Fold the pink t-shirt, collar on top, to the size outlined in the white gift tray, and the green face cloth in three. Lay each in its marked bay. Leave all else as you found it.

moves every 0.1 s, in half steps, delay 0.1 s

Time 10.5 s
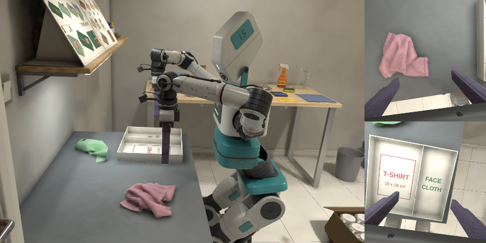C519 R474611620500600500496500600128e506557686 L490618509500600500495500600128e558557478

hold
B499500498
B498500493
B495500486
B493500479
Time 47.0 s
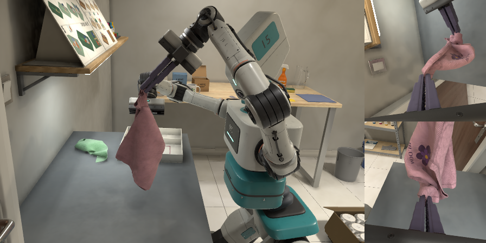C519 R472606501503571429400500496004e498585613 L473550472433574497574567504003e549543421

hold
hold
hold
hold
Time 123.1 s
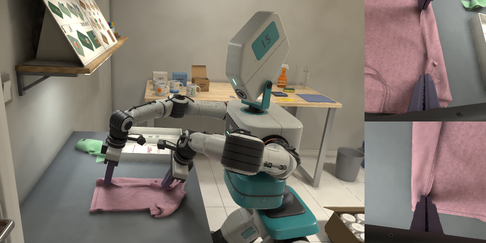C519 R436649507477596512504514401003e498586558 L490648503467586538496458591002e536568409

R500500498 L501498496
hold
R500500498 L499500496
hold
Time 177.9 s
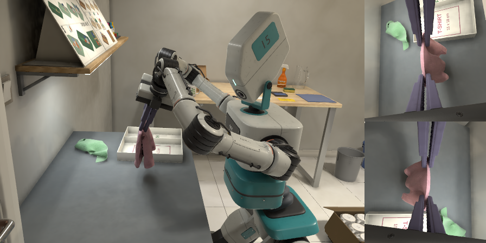C519 R466598544470591471405469504007e513566628 L467598521467590529594530515005e515567437

R483500551501504506500 L483500551503498507500
R483500550 L483500550503498507500
R483498550499502504500e524512532 L483500551503500507500
R483500551499502504500 L483500551505500505500
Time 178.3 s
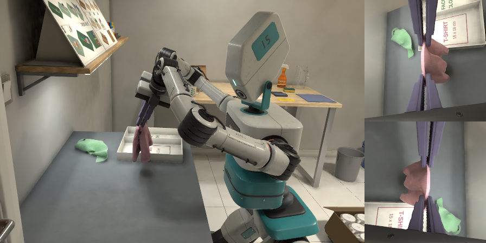C519 R462598555465589472406465506007e517570635 L463598532462588529592534517005e512566446

R483500551499502506500 L483500551505500505500
R483500551501504506500 L483500551503498505500
R483500551 L481500549503498505500e496494544
R483500551499502504500 L483498550503500507500e499492543
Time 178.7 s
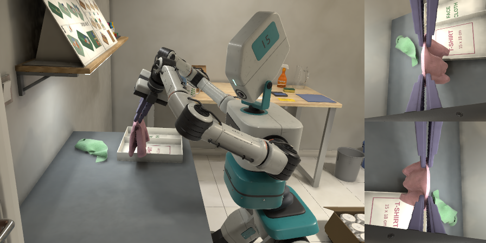C519 R458598566461588471408462508007e522573641 L459598543459586531591537518005e510566455

R483500550499502504500 L483498550503500507500e498496545
R483500550501502506500 L483500551503498505500e500498545
R483500550501502504500 L481500549503498505500
R483500551499504504500 L483500550505500505500
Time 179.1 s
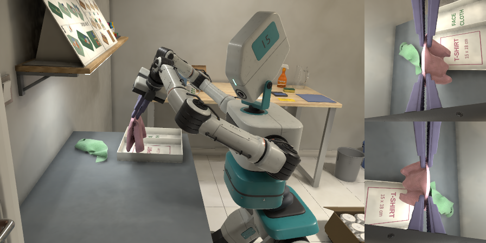C519 R454598577458586472409459509007e526576646 L455598554456584532590540519005e510565465

R483502550 L483502550505500505500
R484504544500502502500 L484504544
R487504540500502502500 L485504540503500503500
R488504534 L488504536503500503500
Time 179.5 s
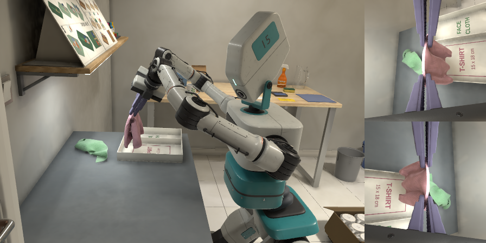C519 R451599588456585472410458511007e529579649 L451599565454582534589542521005e510566475

R489504530502502502500 L489504530503500503500
R490504526 L490504526
R493504523500500502500 L491504521502500502500
R494502519 L494502517502500502500
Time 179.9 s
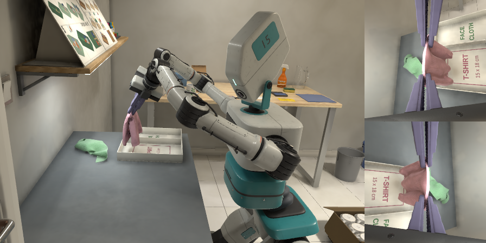C519 R448600594455585473411456512007e531581651 L449600571452580536588543521005e510568482

R495502513500502502500 L495502513
R496502507 L498500508
R499500504 L499500504
R500500502e504494501
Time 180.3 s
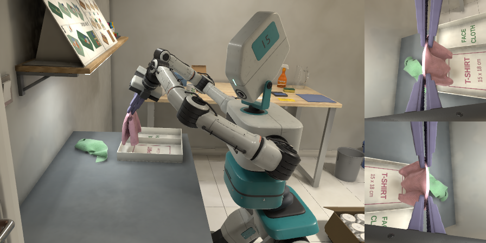C519 R447600597454584472411455512007e532582652 L448600575452580536588543522005e511568485

hold
hold
hold
hold
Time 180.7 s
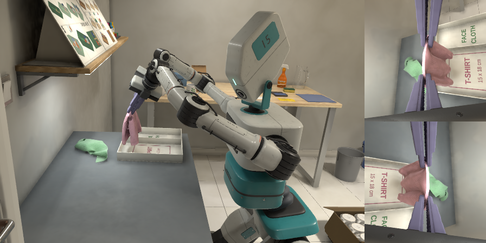C519 R447600598454584472411456512007e532581652 L448600575452580536588543522005e511568485

hold
hold
hold
hold
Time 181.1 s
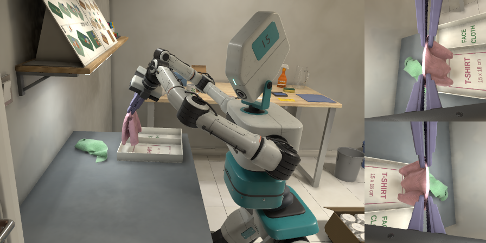C519 R447600598454584472411456512007e532581652 L448600575452580536588543522005e511568485

hold
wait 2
R498498500500498502500 L498500500500500502500
R494498501501498504500 L494498501499502506500
R487498501502496509500 L490498500498506510500
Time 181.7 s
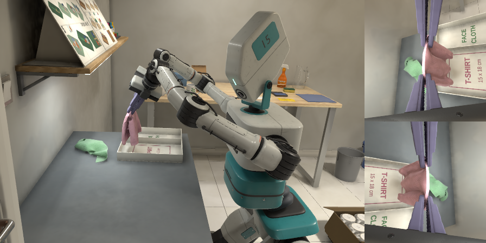C519 R447600598454584472411455512007e532582652 L447600575451579536587544522005e511568485

R484498500503494513500 L484498499495508511500
R478498499503492515500 L480498500495508513500
R473500500502492517500 L475498501492510517500
R471500500504492519500 L473500500492512519500
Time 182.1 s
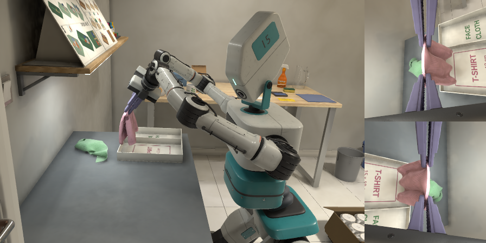C519 R443600598448581472415448507007e533583652 L444600575447576537584551516005e511569484

R471498500504492519500 L471500500494512519500e497500493
R471498500504492519500 L472498498494510517500e499498494
R469500499504492519500 L471498500494510517504
R467504501502496521500 L467504501494506519500
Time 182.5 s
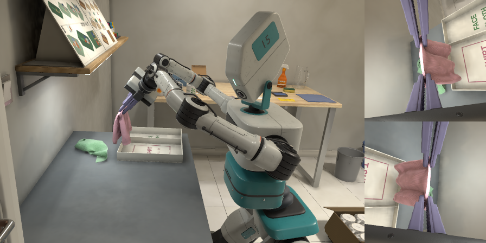C519 R437600597439574470423436501007e534585653 L438600574440571537578563505005e510569483

R463510500500500520500 L465508501495502521500
R465516501499500522500 L465514501497498522500
R469520499500500520500 L466520499498496520500
R480526500500500516500 L475528501498498518500
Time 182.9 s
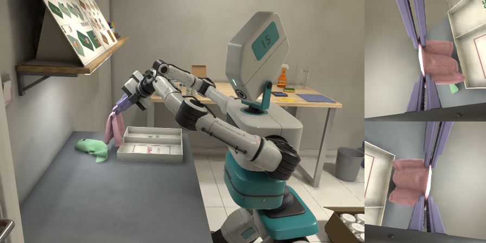C519 R429602597429564469434425499007e536588655 L431601574431563536567574501005e509571483

R488532499499500512500 L485532501499498514500
R494536501500500508500 L492534498500500510500
R496536501501500506500 L496536499501500506500
R498526500499500504504 L497530497
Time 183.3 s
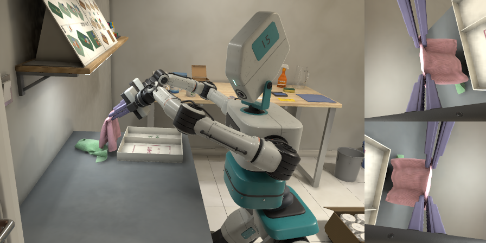C519 R426608597423556469441419499007e538592657 L427608574424555535559581501005e508574482

R500516500500500502500 L498518500500500502500e500500500
R500508500 L500510500
R500504500
hold
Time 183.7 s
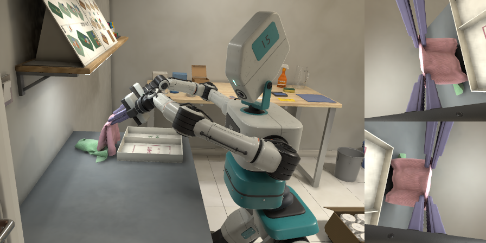C519 R426612597422555469443418499007e540594657 L426613574423553535557582501005e507575482

hold
hold
hold
hold
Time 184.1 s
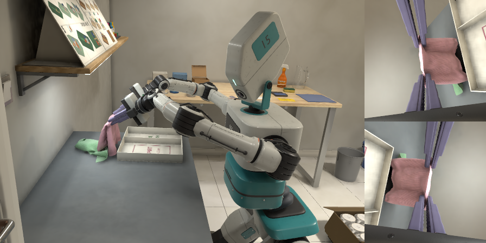C519 R426613597422555469443418499007e540594657 L426613574423554535557582501005e507575482

hold
hold
hold
hold
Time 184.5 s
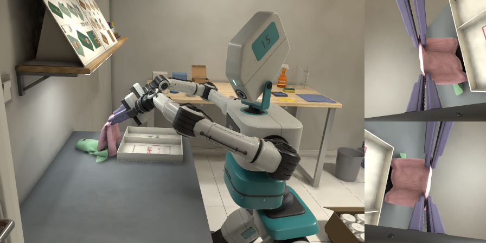C519 R426613597422555469443418499007e540594657 L426613574423554535557582501005e507575482

hold
hold
hold
hold
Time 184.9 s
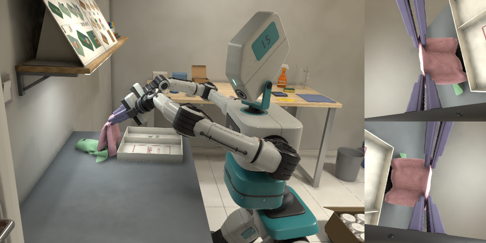C519 R426613597422555469443418499007e540594657 L426613574423554535557582501005e507575482

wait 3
R502500500 L502500500
R504502501 L506500499
R510502500 L511502498
R515504499 L515504499
R520506500500500498500 L520506500500500498500
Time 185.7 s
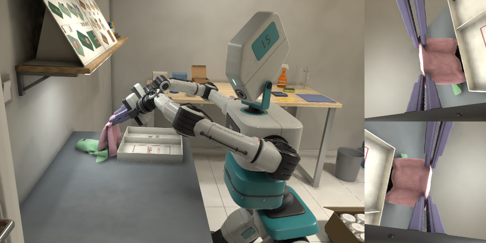C519 R427613597422555469443418499007e541594658 L428613574423554535557582501005e507575481

R524508501 L525506499
R531508501500500498500 L529508500499500496500
R534510501499500496500 L533510501499500496500
R536510502499500494500 L536512502499500496500
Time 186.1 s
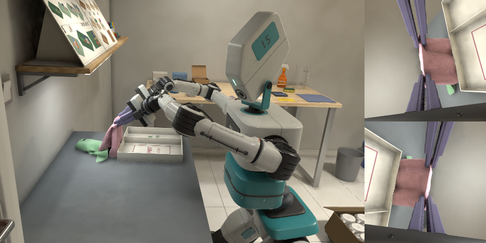C519 R433615597423556470442419499007e545595659 L434615574424555535559581501005e507574479

R539512500499500494500 L539512500499500494500
R539512500501500494500 L541512501500500492500
R539514500501500494500 L539512500500500492500
R539514500500500492500 L539514500500500492500
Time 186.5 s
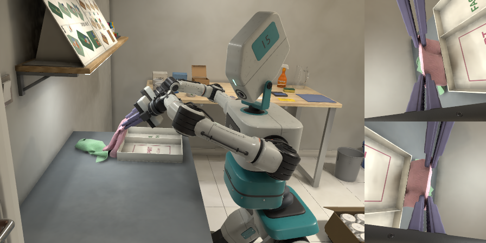C519 R442617598425559470438422499007e550596661 L442617575427559535563578501005e507573478

R539516500500498490500 L539516500500500492500e503492497
R536516502500498490500 L537518500500500492500
R537516500500500492500 L537518500500500492500
R537516500500500492500 L537518500500498490500
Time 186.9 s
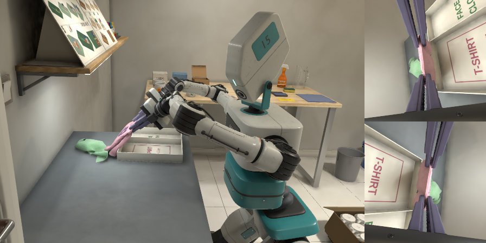C519 R450621598430564469433426498007e555597662 L450621575430563535567574501005e508572477

R537518500500500490500 L537518500498498489500
R535520499501500488500 L537518500498500489500
R535522499501500488500 L535520499498500489500
R535522499500500490500 L533522499500498490500
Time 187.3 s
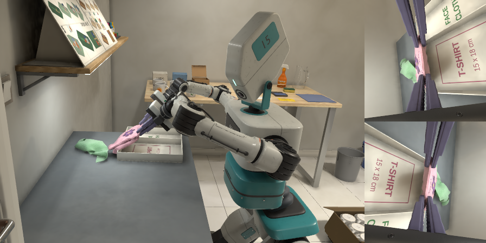C519 R458625598435569470428431498007e559598663 L458625575435568534573569501005e508573477

R535522499500500490500 L534522501500500490500
R535522499498500489500 L535522499498500489500
R535524499501500488500 L535524499498498489500e501498504
R533524501500500490500 L535524499498498489500
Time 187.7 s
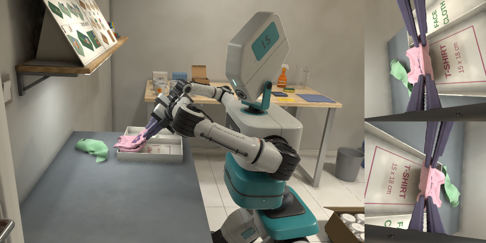C519 R465630598440574470423437499007e563599663 L466630575440573533578563501005e507574478

R533524501500500490500 L533524499498500489500
R533526499500500490500e516512500 L533526499498500489500e498506500
R531526499500500492500 L531526501500500492500e498508502
R531524501500500492500 L531526501498498491500
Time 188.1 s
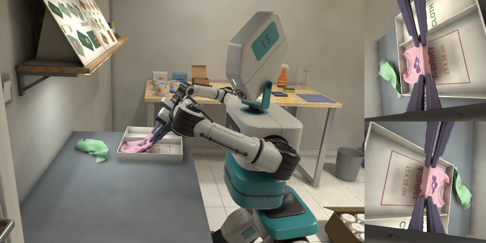C519 R473635598445578470418442499007e567600663 L473635575446577532582557501005e507574478

R533526501500498490500 L533526499498498491500
R531526501500498492500 L531526499498500491500
R529524498500500492500 L527524500499500494500
R525520499502500492500 L525520499499500494500
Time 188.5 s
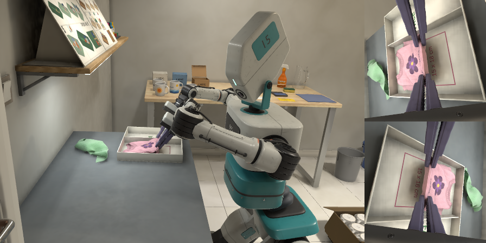C519 R479641598450581469415447498007e571601663 L480641575450581531585552501005e507577480

R520518500501500494500 L523518499499498496500
R516516500499500496500 L516516500499498496500
R514512501 L512512501499500496500
R510508500500500498500 L510508500
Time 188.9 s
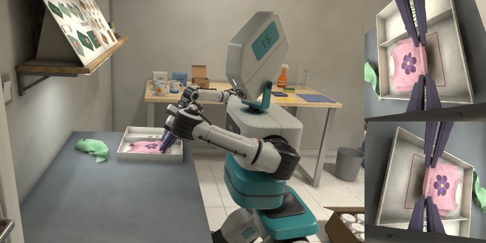C519 R483644598453583470413450498007e574602663 L484644575452583530587549502005e506578481

L506504501
R502502500500500498500 L502502500
hold
hold
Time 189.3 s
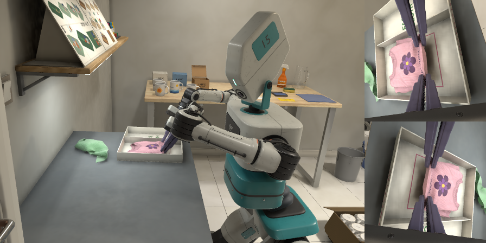C519 R485645598454584470413451498007e575602663 L485645575453583530587549502005e506579481

R502502500 L502502498
R504504501 L506504499
R508506500500498500500 L508506500500498500500
R508506500 L510506500
R508508500 L510506500
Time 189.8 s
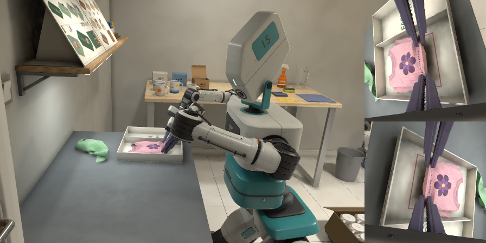C519 R485646598454583470413451498007e576602663 L486646575453583530587549502005e506579481

R508508500500498500500 L509508498498498498500
R508506500 L508506500
R506504499 L506504499500498500500
hold
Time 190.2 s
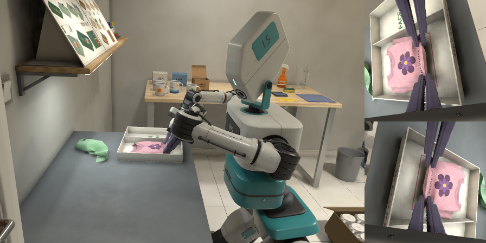C519 R487647598454583469413451497007e578602663 L488647575453583529588548503005e506579482

R502502500 L502502500
hold
hold
R500500500500500498523 L500502500500500500525
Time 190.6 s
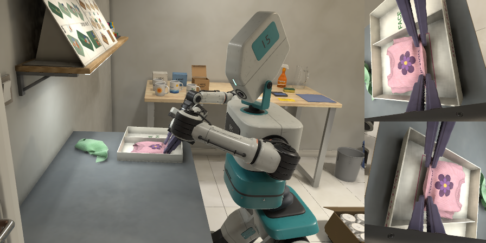C519 R488648598454583469413451497007e579603663 L488648575453583529587549503005e507579483

hold
hold
hold
hold
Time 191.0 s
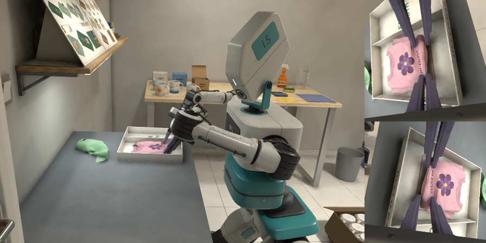C519 R488648598455584469413452497030e578602663 L488648575452583529587549503005e507579483

hold
hold
hold
R502496500 L504494499
R506490499 L506490499
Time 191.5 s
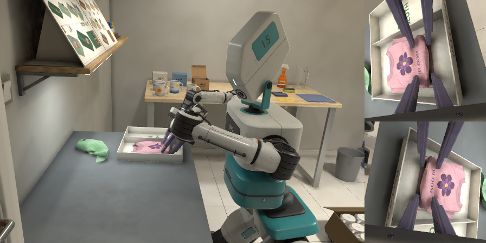C519 R488648598455584469413452497030e578602663 L489648575453583529587549503030e507579483

R512482501 L513482499
R516476503 L515474499
R513468505498498500500 L513470497500500498500
R511466506498498498500 L510468494503502497500
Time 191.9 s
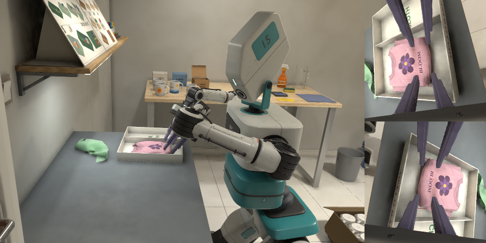C519 R490643599455584469413452497030e580603662 L491643575453583529587549503030e507577483

R508466510497500495500 L506466489503502495500e500482473
R505466513495500493500 L503464486504504493500
R500468516496498491500 L501466484504504493500
R496470518496498491500 L498470483506504491500
